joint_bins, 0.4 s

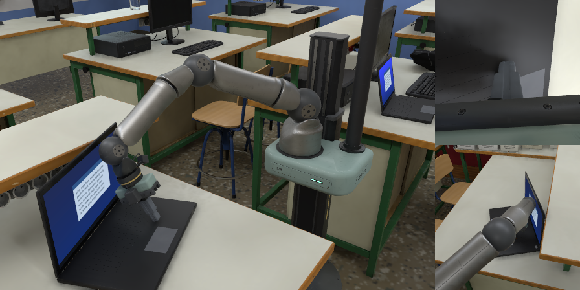R joints 46 63 41 70 -17 75 -34, 593 -175 29, -18 41 -89, -36 82 45, 0. Torso joints 488. Camera 1245 539 731, -72 -54 -45, -59 80 -1

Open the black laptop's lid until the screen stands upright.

122 92 119 167 111 90 151 0 129
